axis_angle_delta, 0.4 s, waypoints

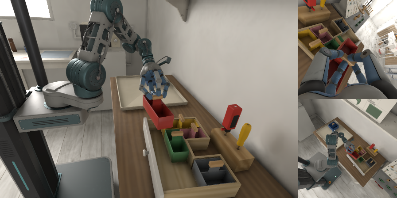R 480 -147 228, 5 -79 -61, -100 -6 0, 43, tips 0 -28 158, 14 0 153, 0 33 159, -12 0 151. Base. Camera 266 -742 562, 25 84 -49, 97 -26 5

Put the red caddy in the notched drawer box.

position: -0.7 -7.5 -2.1; rotation: -0.03 -0.03 -1.00 9.6; gripper: 2.8; thumb: 0.0 3.6 -2.2; index: -2.4 0.1 -1.6; middle: 0.2 -5.1 -3.7; ring: 1.4 0.1 -0.7
base: 0.0 0.0 0.0
